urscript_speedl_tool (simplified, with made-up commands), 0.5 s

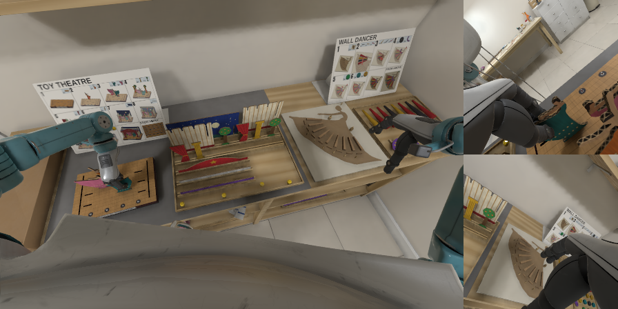R 380 395 251, 0 100 0, 12 0 99, 96, tips 15 -12 123, 21 106 124, 4 106 125. L -396 624 249, 2 100 -8, -30 8 95, 0, tips 16 -38 125, 22 -53 126, 4 -53 126. Base. Head 7 60. Camera 1469, 0 86 51, 100 0 0

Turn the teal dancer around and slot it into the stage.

right: speedl(in_tool([0.000, 0.000, 0.000, 0.00, 0.00, 0.00]), a=5)
right: rq_move(0)
right: set_thumb([0.000, 0.000, 0.000])
right: set_index([0.000, 0.000, 0.000])
right: set_middle([0.000, 0.000, 0.000])
left: speedl(in_tool([-0.001, -0.005, -0.055, 0.00, 0.00, 0.00]), a=5)
left: rq_move(217)
left: set_thumb([-0.001, 0.013, -0.001])
left: set_index([-0.001, -0.017, -0.001])
left: set_middle([0.000, -0.013, -0.001])
set_base([0.000, 0.000, 0.000])
set_head([0.00, 0.00])
